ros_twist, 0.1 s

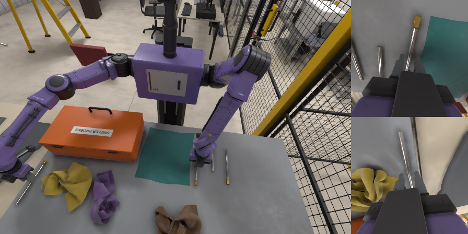R 607 -552 886, 5 -11 -99, -1 -99 10, 28. L 419 206 878, -1 0 -100, -1 -100 0, 30. Base. Camera 754 105 1657, -62 -5 -78, -13 99 4

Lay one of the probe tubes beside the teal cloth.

right_twist: {linear: {x: 0.000, y: 0.011, z: -0.030}, angular: {x: 0.00, y: 0.00, z: 0.00}}
right_gripper: {position: 0.028}
left_twist: {linear: {x: -0.006, y: 0.003, z: -0.014}, angular: {x: 0.00, y: 0.00, z: 0.00}}
left_gripper: {position: 0.030}
cmd_vel: {linear: {x: 0.000, y: 0.000}, angular: {z: 0.00}}
